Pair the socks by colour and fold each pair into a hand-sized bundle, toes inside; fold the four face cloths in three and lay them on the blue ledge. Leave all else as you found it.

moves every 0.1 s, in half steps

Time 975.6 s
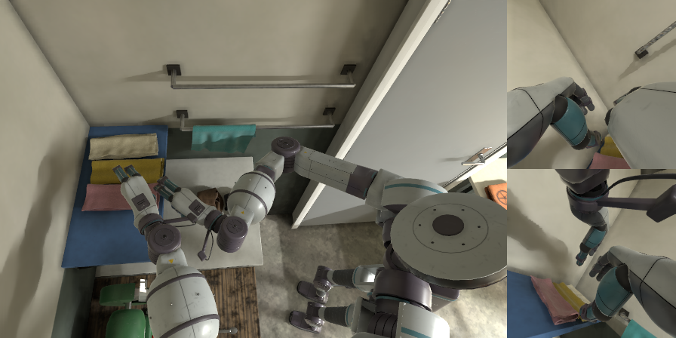C561 R449730349437562547450422537069t521513653i530603655m506603654e551755408 L426710352455568558542573446052t521478653i530406655m506406654e510679204

Re508578462
Re509578456
R500502500e510578452
R500502502e510576450
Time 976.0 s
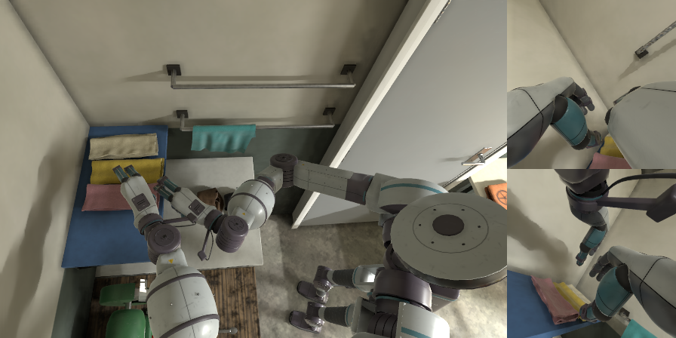C561 R448730349437562547450422537069t521513653i530603655m506603654e552771399 L426710352455568558542573446052t521478653i530406655m506406654e510679204

Re511572443
Re512570439
R500500500e513566435
R500502500e515564431
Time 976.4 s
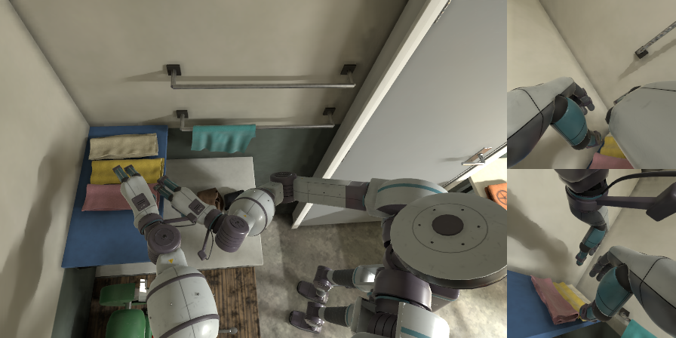C561 R448730349437562547450422537069t521513653i530603655m506603654e555785386 L425710352455568558542573446052t521478653i530406655m506406654e510679204

Re516560424
R500502500e516552428
R500502500e511532456
Re505512483
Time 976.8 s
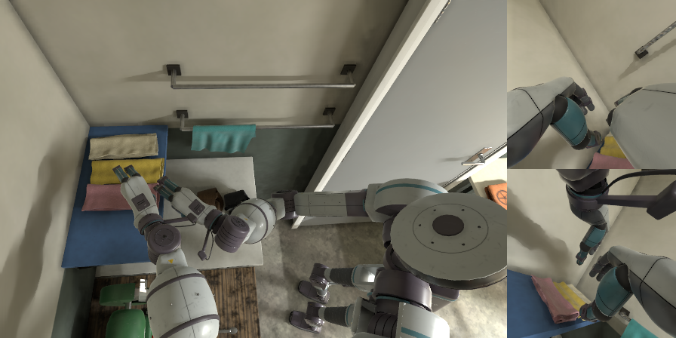C561 R448730349437562547450422537069t521513653i530603655m506603654e557795373 L426710352455568558542573447052t521478653i530406655m506406654e510679204

hold
hold
hold
B499500499
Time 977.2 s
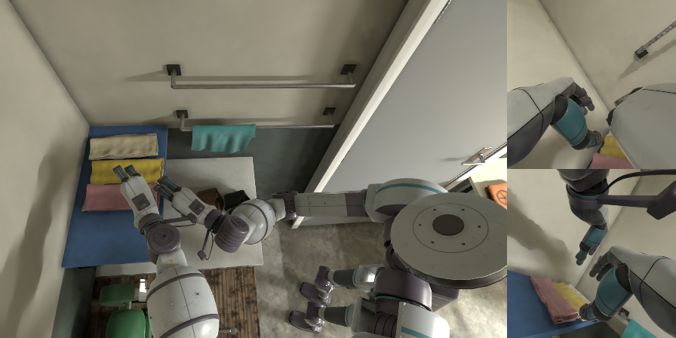C561 R448730349437562547451421537069t521513653i530603655m506603654e558795372 L426710352455568558542573446052t521478653i530406655m506406654e510679204

R500500500 B493501492
B483504478
B470507462
B458510449
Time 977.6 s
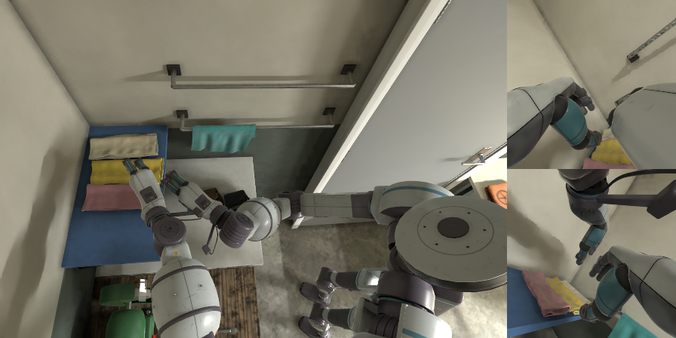C561 R456731357440562551453421540069t521513653i530603655m506603654e568795373 L433711361459568560539573444052t521478653i530406655m506406654e510679208

B448512438
B443514431
B441515427
B442515428
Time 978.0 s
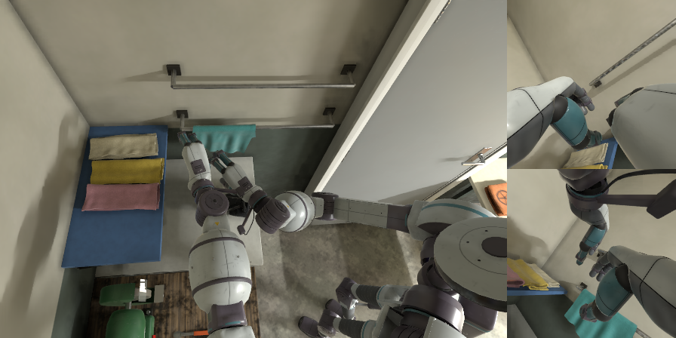C561 R493730377451561562462421548069t521513653i530603655m506603654e604795372 L471709385471568567527573438052t521478653i530406655m506406654e515678221

B445514432
B452512440
B461510451
B472507466
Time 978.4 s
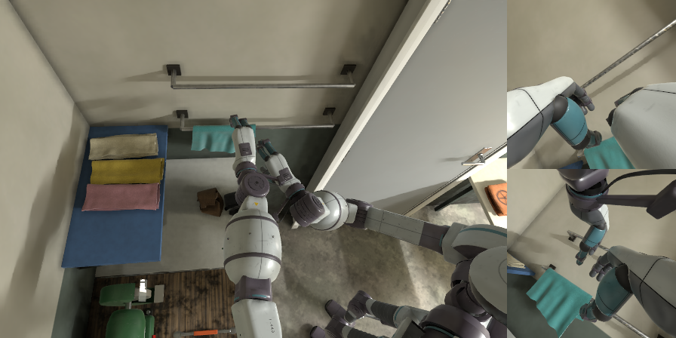C561 R527730389462561569471421554069t521513653i530603655m506603654e636795364 L508709401483568571515573434052t521478653i530406655m506406654e521678232

B485503481
hold
hold
hold
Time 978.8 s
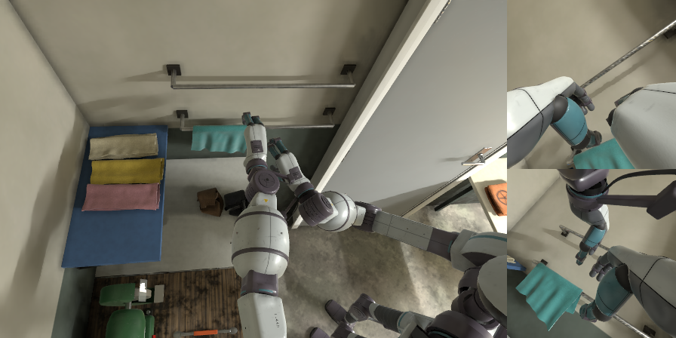C561 R533730391465561571473421555069t521513653i530603655m506603654e641795362 L514710403485568572513573433052t521478653i530406655m506406654e522679234

hold
L505494495
L505494495500500500500
hold
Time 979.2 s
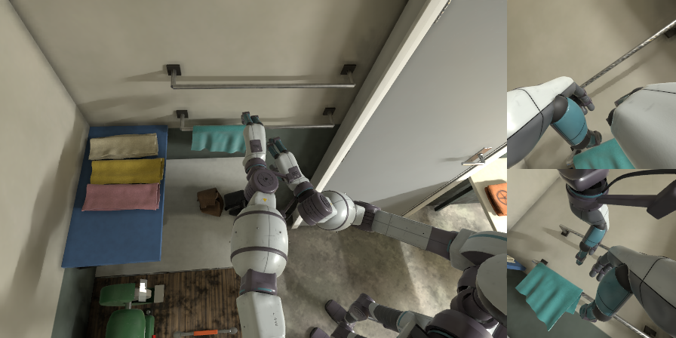C561 R533730390465561571473421555069t521513653i530603655m506603654e641795363 L514710403485568572513573433052t521478653i530406655m506406654e522678234

hold
hold
hold
hold
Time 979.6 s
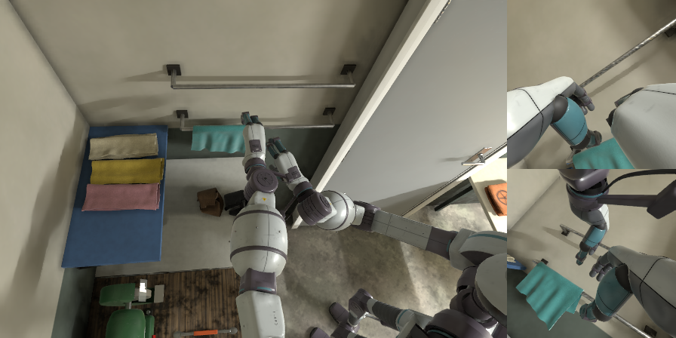C561 R533731391465562571473421555069t521513653i530603655m506603654e641795363 L513710404486568572514573433052t521478653i530406655m506406654e522678234

Le496512499
Le489528498
Le486540498
Le485542496
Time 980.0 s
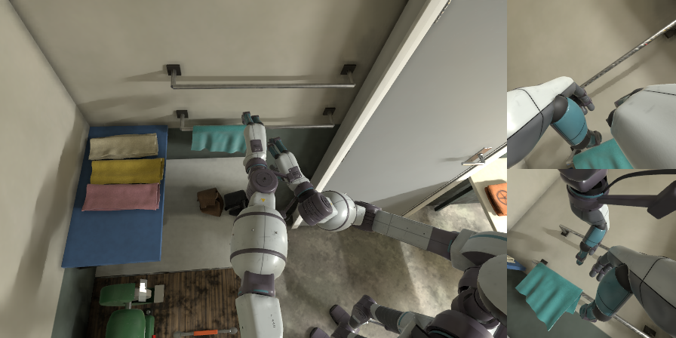C561 R533730391465561571473421555069t521513653i530603655m506603654e641795362 L514710403485568572513573433052t521478653i530406655m506406654e521683233

Le485546494
Le487542496
Le488546498
Le488548500
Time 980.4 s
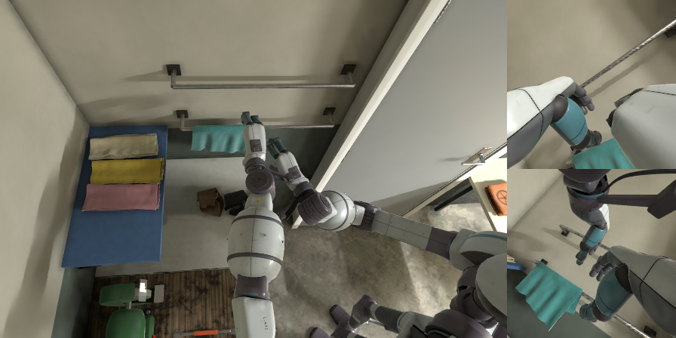C561 R533730391465561571473421555069t521513653i530603655m506603654e641795362 L514710403485568572513573433052t521478653i530406655m506406654e518691233

Le488552500
Le488554502
Le489560506
Le491560506
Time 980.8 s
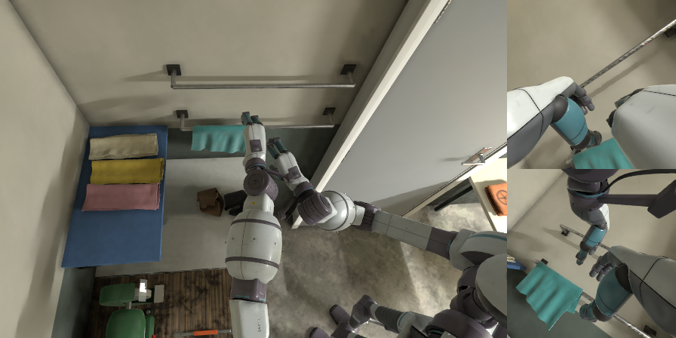C561 R533731391465562571473421555069t521513653i530603655m506603654e641795362 L514710403485568571514573433052t521478653i530406655m506406654e516702233

L500498500e493560505
Le493562509
Le494566513
Le498568512
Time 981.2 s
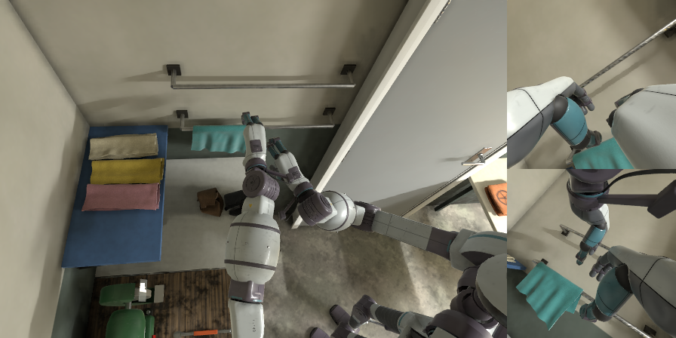C561 R533731391465562571473421555069t521513653i530603655m506603654e641796362 L514710403485569571514573433052t521478653i530406655m506406654e514715235

Le501568516
R500500500 Le503560516
hold
hold
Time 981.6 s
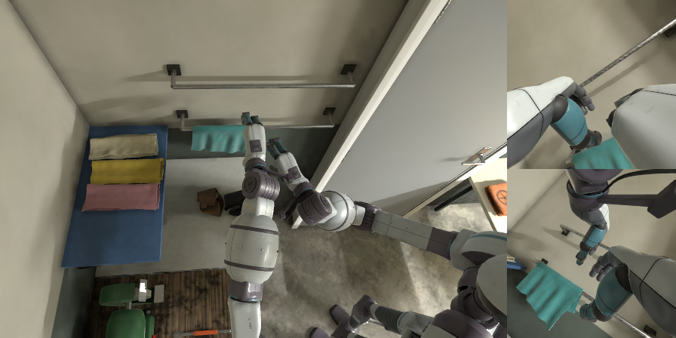C561 R533731391465561571473421555069t521513653i530603655m506603654e641795362 L514710404486568571513573433052t521478653i530406655m506406654e515726238

hold
hold
hold
R509506494504500501500e514506512 L494502503498500498500
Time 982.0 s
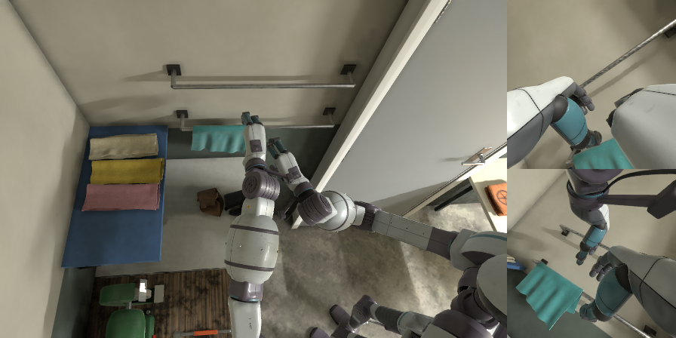C561 R533730391465561571473421555069t521513653i530603655m506603654e641795362 L514710403485568572513573433052t521478653i530406655m506406654e515726238

R521514490509498505500e533510527 L489502508494500499500
R534522486512498508500e555516539 L484502515492500499500
R546528484516496510500e567524535 L481500519489498498500
R556538483520496511500e583540525 L476504524485498496500
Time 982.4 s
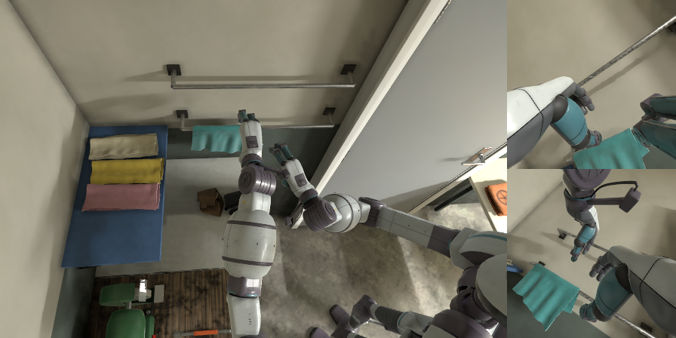C561 R539734388461553575476415547069t521513653i530603655m506603654e651798369 L510711406486572568515569429052t521478653i530406655m506406654e515722241

R560546482522496512500e594550519 L472508525483498497500
R560546484525494514500 L470506525483498497500
R559550486527494514500e606552503 L472510527481498497500
R556552493527496514500e605548497 L474512527481498497500
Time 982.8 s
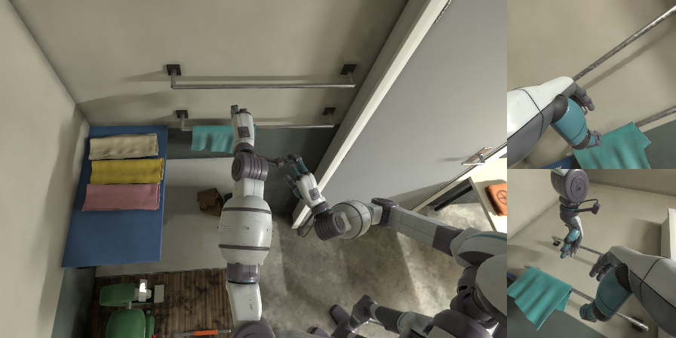C561 R550742385454538580482407533069t521513653i530603655m506603654e672809372 L505713410487580559517561422052t521478653i530406655m506406654e516716249

R554552495525496514500e604534503 L476512526481498497500
R552552497525494514500e604520513 L478512526483498497500
R549552500527494514500 L480514528483498497500
R546554507527496514500 L480518528485498496500
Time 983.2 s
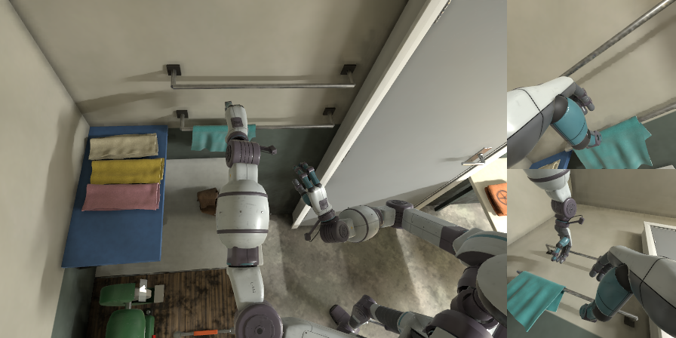C561 R563753384448515584492401513069t521513653i530603655m506603654e694814374 L500716416489588547520548414052t521478653i530406655m506406654e519712258

R543554513525498516500 L480516526487496496500
R539556518525500516500e569496513 L482520523488496498500
R538556522527500516500e560490516 L484522525488498498500
R537556528527500516500e552488518 L484524525488498498500
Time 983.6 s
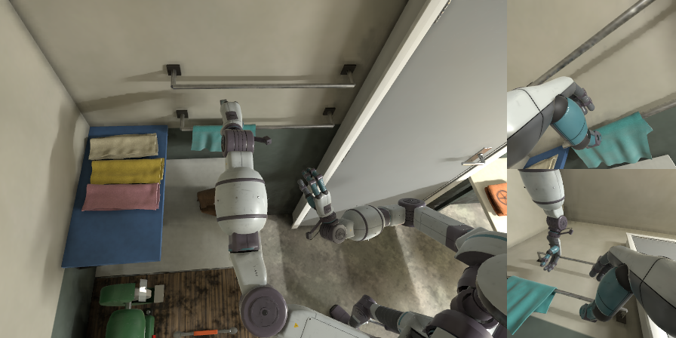C561 R570762386446496584502400497069t521513653i530603655m506603654e709814376 L496720420491592539522540411052t521478653i530406655m506406654e522710268

R536558535525500516500e541488515 L486528527488498498500
R533556541525500516500e531486515 L488530526488498498500
R529556542525500516500e520486513 L488528524488498498500
R525552540523500514500 L489528522489498498500
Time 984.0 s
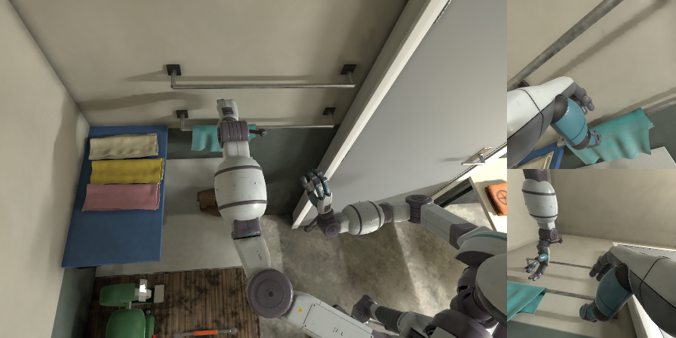C561 R579774394448472580515404477069t521513653i530603655m506603654e717811379 L493727426493595529524530408052t521478653i530406655m506406654e526710278

R518544536518500511500 L493524519491498497500
R513534530513500508500 L494520513494498499500
R510522523509500507500 L495512507494498501500
R506512511 L499506504
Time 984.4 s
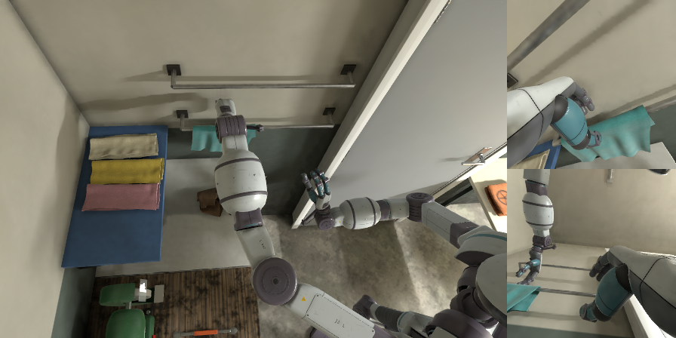C561 R582781400449460576522408467069t521513653i530603655m506603654e717810381 L492731429494597524525525406052t521478653i530406655m506406654e529710284

hold
R500500500
hold
hold
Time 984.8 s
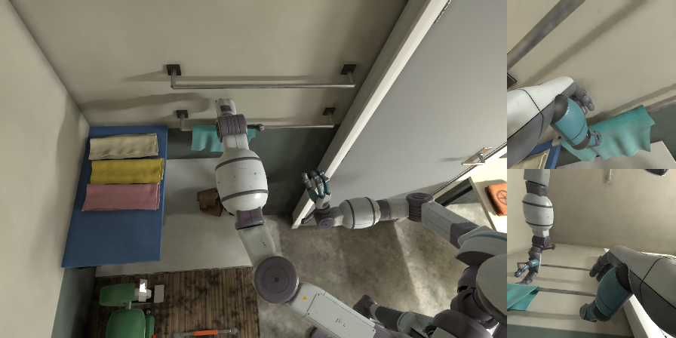C561 R583781401450460576522409466069t521513653i530603655m506603654e717810381 L492731429493597523525524406052t521478653i530406655m506406654e530710285

L498506502498502500500
L499512504496504499500
L499518506494506499500
L499522508493508497500
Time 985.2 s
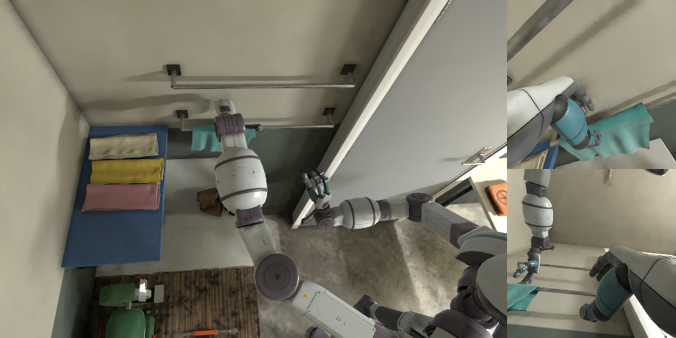C561 R583781401450460576522408466069t521513653i530603655m506603654e717810381 L492734430494598521523522405052t521478653i530406655m506406654e531710287

L499530508493508497500
L499534506494506499500
L501538504
L500538500e495512497
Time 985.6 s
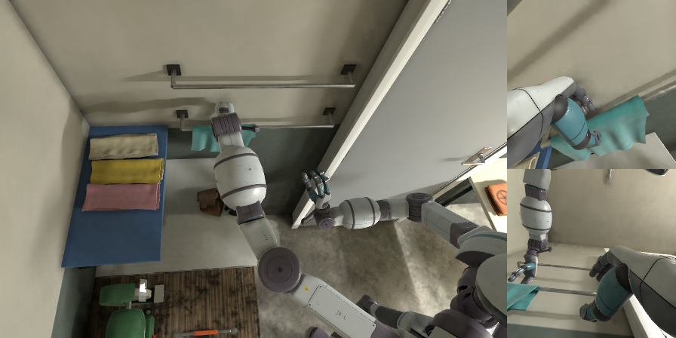C561 R583781401450460577522408467069t521513653i530603655m506603654e717810381 L492740431496598517519518403052t521478653i530406655m506406654e533713291

L500538498
L500534498
L500532500
L500530502
